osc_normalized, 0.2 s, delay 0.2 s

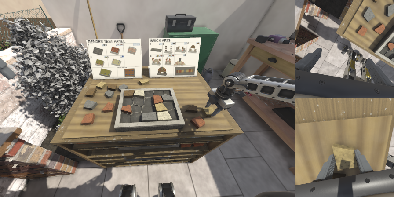R 442 -376 39, 0 0 -100, -99 -16 0, 48. L 330 400 359, 0 0 -100, 33 -94 0, 110. Base. Head -2 47. Camera 120 -3 498, 68 -3 -73, -4 -100 0

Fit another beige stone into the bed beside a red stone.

[0.000, 0.012, 0.038, -0.001, 0.000, 0.013, 0.31, 0.000, 0.000, 0.000, 0.000, 0.000, 0.000, -1.00, 0.000, 0.000, 0.000, 0.000, 0.000]
